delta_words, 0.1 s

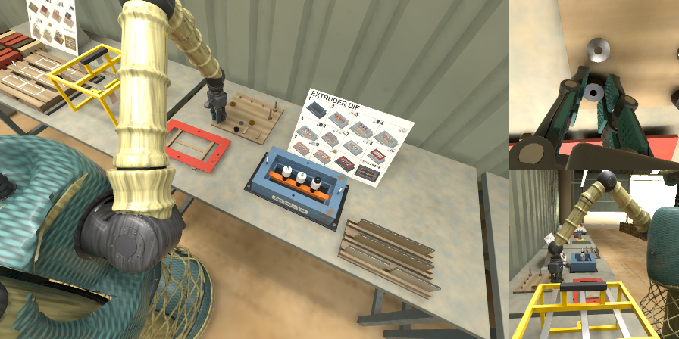R -138 827 891, 0 100 0, 68 0 -73, 23. Base. Camera 863, 4 82 57, 100 -5 0

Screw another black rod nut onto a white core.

R up 11 close 23 B500500500
